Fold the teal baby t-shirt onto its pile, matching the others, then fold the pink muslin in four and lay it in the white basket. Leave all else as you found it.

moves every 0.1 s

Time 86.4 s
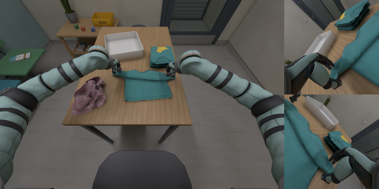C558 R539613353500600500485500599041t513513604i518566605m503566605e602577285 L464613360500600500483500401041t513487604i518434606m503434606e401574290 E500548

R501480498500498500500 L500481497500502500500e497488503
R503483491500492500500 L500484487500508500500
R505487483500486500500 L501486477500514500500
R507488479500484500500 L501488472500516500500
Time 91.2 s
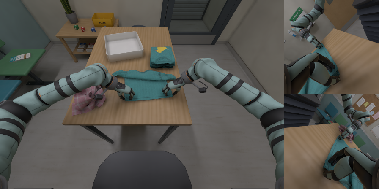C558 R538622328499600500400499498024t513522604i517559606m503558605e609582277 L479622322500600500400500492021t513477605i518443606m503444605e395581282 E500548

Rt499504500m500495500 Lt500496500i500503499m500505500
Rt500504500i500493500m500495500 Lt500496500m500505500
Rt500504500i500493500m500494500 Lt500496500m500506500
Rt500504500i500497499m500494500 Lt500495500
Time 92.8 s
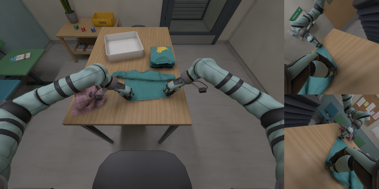C558 R538622328499600500400499498000t513539604i517552605m504550605e609582276 L479622322500600500400500492000t513459604i517446605m504450605e395581282 E500548

Ri499477490
hold
hold
hold
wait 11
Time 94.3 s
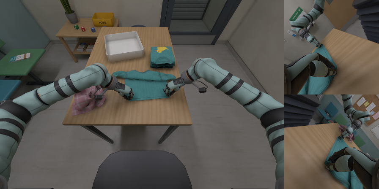C558 R538622328499600500400499498000t515539605i521551605m505550606e609582276 L479622322500600500400500492000t513459604i516446606m504450605e395581282 E500548

R501499497 L499498499
R500496495 L499495497
R499494495 L499493496
R499493495 L499492496t505467480
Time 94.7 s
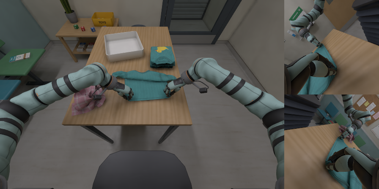C558 R537621326500600500400500498000t515540605i521551605m506549606e609581276 L479620320500600500400500492000t513459604i516446606m504450605e394580282 E500548

R499492495 L499492496
R498492494 L498493496
R497495489 L497495491500501500500e497502496
R496497483 L496497486500502500500
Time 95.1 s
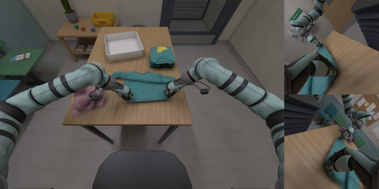C558 R536619323500600500400500498000t515539605i521551605m506549606e611580275 L478618317500600500400500493000t513459604i516446606m504450605e393579281 E500548

R496498480 L495498484500502500500
R495498480500501500500 L495498484500502500500
R495498480 L495498484
R495498481 L495498484500502500500
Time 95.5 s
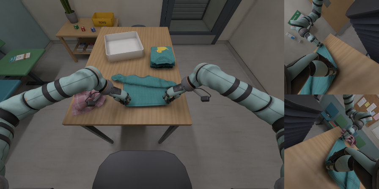C558 R534618315500600500400500499000t515539605i521551605m505549606e613580272 L476618312500600500400500495000t513459604i516446605m504450605e389579278 E500548

R495499481e503505493 L495499484
R496499480500501500500 L495499484499502500500
R495498480 L495498484499502500500
R495498480 L496498484500502500500
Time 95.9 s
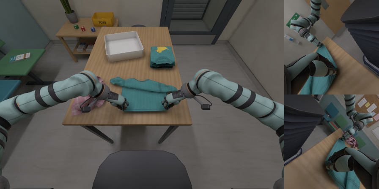C558 R532618307500600501400500500000t515539605i521551605m505549606e615581269 L474618305500600500400500498000t514459604i516446605m504451605e386578274 E500548

R496499481499501500500 L496498484500502500500
R496499482 L495499485500502500500
R497498488 L497499491
hold
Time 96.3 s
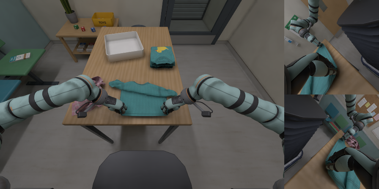C558 R531618300500600500400500501000t515539605i521551605m505549606e617581267 L472617300500600501400500500000t514459604i516446605m504451605e383578272 E500548

L500499499
L500499499
hold
R500497500 L500497500
